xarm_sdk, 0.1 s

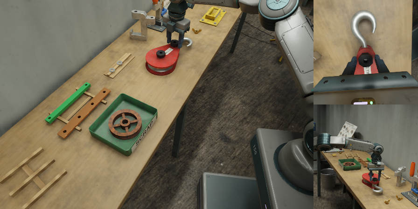R 476 -524 67, -1 -1 -100, -84 54 0, 50. Camera 465 313 639, 7 -63 -77, -99 -12 1
arm.set_servo_cartesian([476.3, -524.3, 66.9, 180.0, -0.6, -122.9])
arm.set_gripper_position(388)

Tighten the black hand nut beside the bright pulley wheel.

arm.set_servo_cartesian([475.8, -524.4, 67.3, 180.0, -0.6, -123.0])
arm.set_gripper_position(94)
